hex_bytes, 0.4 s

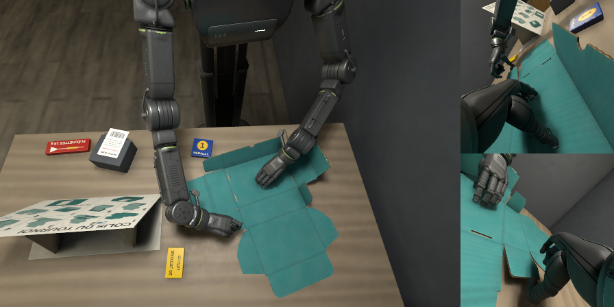R 31 800 104, 35 93 -8, 92 -36 -18, 30, tips 10 10 91, 13 70 91, 5 36 63, -8 34 56, -18 33 50. L 175 815 301, -2 100 -3, 80 3 60, 80, tips 13 8 104, 18 -86 105, 3 -85 105, -10 -86 102, -24 -85 87. Base. Camera 829, 4 90 43, 100 -4 0

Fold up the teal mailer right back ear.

87A93E6E05AE8097FDAFB8247F27F38008008008008008008008008008008008008058007FD80080080001E8008008008008008008077F17FA800800800800800800800800800
